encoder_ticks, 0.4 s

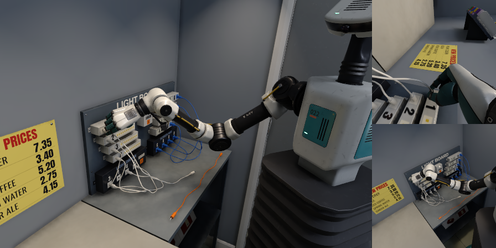R joints 29 32 99 25 -66 -52, 606 -446 304, 52 -57 -64, 76 64 5, 0, tips 15 35 125, 16 57 127, 7 44 74, -10 41 66, -21 39 60. Torso joints 457. Base. Camera 702 439 701, -39 -84 -38, -92 40 6
2375,2412,3177,2335,1299,1457,0,15,35,125,16,57,127,7,44,74,-10,41,66,-21,39,60,457,0,0,2048

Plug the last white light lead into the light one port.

2382,2415,3164,2343,1302,1452,1,16,51,119,18,40,120,7,44,69,-10,41,61,-21,39,57,457,0,0,2048
